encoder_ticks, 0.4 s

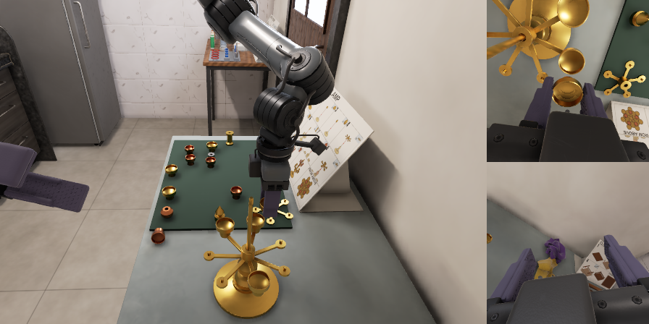R joints -38 12 3 134 -22 -11 -41, 398 -170 430, 89 42 -17, 38 -48 79, 94. L joints 34 25 -49 73 -79 -48 -31, 456 184 177, -1 0 -100, -57 82 0, 39. Torso joints 726. Base. Camera 651 -263 597, -42 72 -55, 85 52 3
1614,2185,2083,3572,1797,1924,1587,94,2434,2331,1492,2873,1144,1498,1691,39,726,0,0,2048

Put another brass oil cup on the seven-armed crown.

1614,2186,2083,3571,1796,1925,1588,94,2499,2266,1468,2734,1200,1513,1615,29,726,0,0,2048
